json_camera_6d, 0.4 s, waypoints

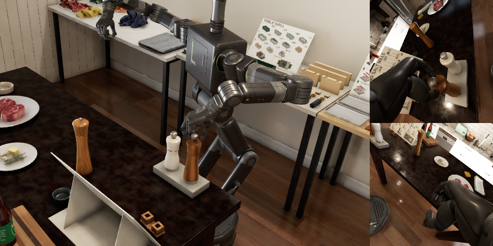R -380 -430 2104, 17 89 42, -41 45 -79, 15, tips 17 26 107, 18 68 107, 6 44 74, -10 40 66, -21 39 60. L 40 47 1497, -6 85 52, 98 13 -11, 31, tips 15 -23 124, 23 -69 125, 6 -70 125, -10 -40 66, -21 -39 59. Base. Camera 1056, 7 -85 -52
{"right": {"position": [-0.380, -0.430, 2.104], "rotation": [0.896, 0.042, -0.441, -0.411, 0.450, -0.793], "gripper": 0.015, "thumb": [0.017, 0.026, 0.107], "index": [0.018, 0.068, 0.107], "middle": [0.006, 0.044, 0.074], "ring": [-0.010, 0.040, 0.066], "little": [-0.021, 0.039, 0.060]}, "left": {"position": [0.040, 0.047, 1.497], "rotation": [0.163, -0.508, 0.846, 0.985, 0.134, -0.109], "gripper": 0.031, "thumb": [0.015, -0.023, 0.124], "index": [0.023, -0.069, 0.125], "middle": [0.006, -0.070, 0.125], "ring": [-0.010, -0.040, 0.066], "little": [-0.021, -0.039, 0.059]}, "base": [0.000, 0.000, 0.000]}

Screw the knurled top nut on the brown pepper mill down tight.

{"right": {"position": [-0.381, -0.430, 2.103], "rotation": [0.903, 0.035, -0.429, -0.397, 0.455, -0.797], "gripper": 0.015, "thumb": [0.017, 0.026, 0.106], "index": [0.018, 0.068, 0.107], "middle": [0.006, 0.044, 0.073], "ring": [-0.010, 0.040, 0.066], "little": [-0.021, 0.039, 0.059]}, "left": {"position": [0.040, 0.046, 1.498], "rotation": [-0.538, -0.472, 0.699, 0.840, -0.229, 0.492], "gripper": 0.032, "thumb": [0.015, -0.023, 0.124], "index": [0.023, -0.069, 0.125], "middle": [0.006, -0.070, 0.125], "ring": [-0.010, -0.040, 0.065], "little": [-0.021, -0.039, 0.059]}, "base": [0.000, 0.000, 0.000]}
